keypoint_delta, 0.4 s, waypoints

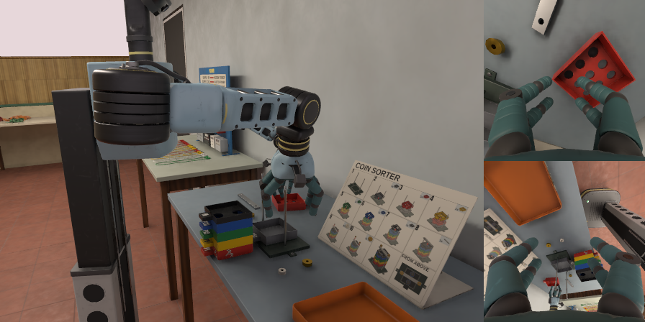R 95 275 687, -1 97 26, -100 0 -4, 75, tips 19 -46 131, 19 45 131, -19 46 131, -19 -45 131. L 155 485 1361, 0 100 0, 61 0 79, 35, tips 19 26 131, 19 -26 131, -19 -26 131, -19 26 131. Base. Camera 567, -1 25 97, 100 2 0

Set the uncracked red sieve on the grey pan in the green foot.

R500500500504500500495500500t500499500i500500499m500500500r500500500 L495556497504499505499499498t500500500i500500500m500499500r500501500 B500500500
